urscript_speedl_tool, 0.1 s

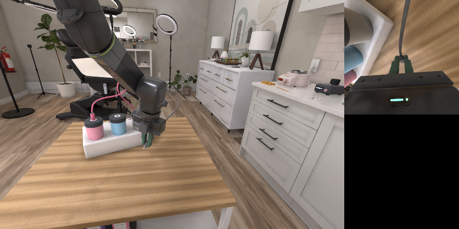R -88 348 523, -15 98 14, 91 19 -38, 13. Base. Camera 1215, 1 40 92, 100 -3 0

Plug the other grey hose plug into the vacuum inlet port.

speedl(in_tool([-0.146, -0.140, -0.131, 0.00, 0.27, 0.64]), a=5)
rq_move(255)
set_base([0.000, 0.000, 0.00])
